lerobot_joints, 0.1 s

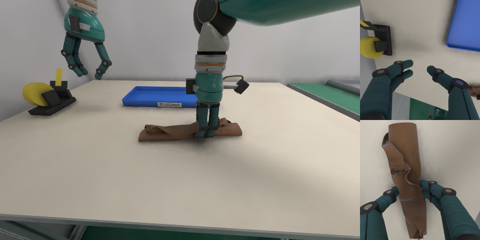R joints 96 15 -83 74 87 -81 -128, 431 91 23, -6 -3 -100, -88 -46 7, 41, tips 0 -50 145, 12 7 147, -12 9 148. L joints 104 91 -100 102 -84 86 -33, 414 453 137, -17 22 -96, 42 -87 -27, 28, tips 0 23 145, 12 -22 146, -12 -22 147. Torso joints 460. Base. Head 26 34. Camera 186 38 224, 74 36 -56, 43 -90 0
{"right_j1.pos": 96.3, "right_j2.pos": 14.6, "right_j3.pos": -82.7, "right_j4.pos": 74.0, "right_j5.pos": 87.2, "right_j6.pos": -81.5, "right_j7.pos": -128.5, "right_grip.pos": 32, "right_thumb_x.pos": 0.0, "right_thumb_y.pos": -49.8, "right_thumb_z.pos": 145.1, "right_index_x.pos": 11.5, "right_index_y.pos": 6.6, "right_index_z.pos": 147.5, "right_middle_x.pos": -11.5, "right_middle_y.pos": 9.1, "right_middle_z.pos": 147.6, "left_j1.pos": 103.6, "left_j2.pos": 90.6, "left_j3.pos": -100.5, "left_j4.pos": 102.3, "left_j5.pos": -83.8, "left_j6.pos": 85.8, "left_j7.pos": -33.1, "left_grip.pos": 22, "left_thumb_x.pos": 0.0, "left_thumb_y.pos": 23.0, "left_thumb_z.pos": 145.4, "left_index_x.pos": 11.5, "left_index_y.pos": -21.9, "left_index_z.pos": 146.4, "left_middle_x.pos": -11.5, "left_middle_y.pos": -22.1, "left_middle_z.pos": 146.6, "t1.pos": 459.6, "forward.pos": 0.0, "left.pos": 0.0, "turn_left.pos": 0.0, "pan.pos": 25.7, "tilt.pos": 34.4}

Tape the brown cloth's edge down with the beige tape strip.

{"right_j1.pos": 96.6, "right_j2.pos": 13.5, "right_j3.pos": -82.0, "right_j4.pos": 70.4, "right_j5.pos": 89.2, "right_j6.pos": -83.3, "right_j7.pos": -129.7, "right_grip.pos": 20, "right_thumb_x.pos": 0.0, "right_thumb_y.pos": -22.2, "right_thumb_z.pos": 142.1, "right_index_x.pos": 11.5, "right_index_y.pos": -12.2, "right_index_z.pos": 137.7, "right_middle_x.pos": -11.5, "right_middle_y.pos": -10.7, "right_middle_z.pos": 137.8, "left_j1.pos": 105.1, "left_j2.pos": 87.1, "left_j3.pos": -104.1, "left_j4.pos": 92.2, "left_j5.pos": -85.6, "left_j6.pos": 91.2, "left_j7.pos": -37.5, "left_grip.pos": 22, "left_thumb_x.pos": 0.0, "left_thumb_y.pos": 23.0, "left_thumb_z.pos": 145.4, "left_index_x.pos": 11.5, "left_index_y.pos": -21.9, "left_index_z.pos": 146.4, "left_middle_x.pos": -11.5, "left_middle_y.pos": -22.2, "left_middle_z.pos": 146.5, "t1.pos": 459.6, "forward.pos": -0.1, "left.pos": -0.1, "turn_left.pos": 0.0, "pan.pos": 25.7, "tilt.pos": 34.4}
